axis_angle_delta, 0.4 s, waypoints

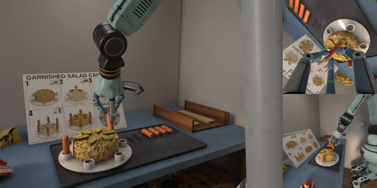R 403 234 168, 45 -17 -87, -21 94 -29, 23, tips 0 -12 146, 24 14 146, -14 13 145. Base. Camera -219 473 352, 85 -49 -19, -49 -87 1

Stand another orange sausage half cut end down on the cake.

position: -3.9 6.0 -0.9; rotation: -0.14 -0.97 -0.19 20.3; gripper: 0.8; thumb: 0.0 0.7 -0.4; index: 0.0 0.0 0.0; middle: 0.7 -1.0 -0.4
base: 0.0 0.0 0.0
